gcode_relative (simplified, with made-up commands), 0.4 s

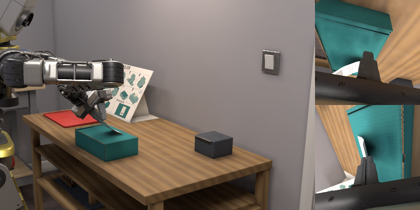R 395 -7 946, 65 13 -75, -73 -15 -67, 0. L 453 112 920, 8 -41 -91, 98 19 0, 0. Base. Camera -173 -1682 1423, 43 87 -23, 90 -44 1

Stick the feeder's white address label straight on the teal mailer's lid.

T1 G91 G1 X-11.4 Y-2.1 Z-31.3 A0.0 B0.0 C0.0 S0.4
T2 G91 G1 X15.2 Y-72.1 Z-6.6
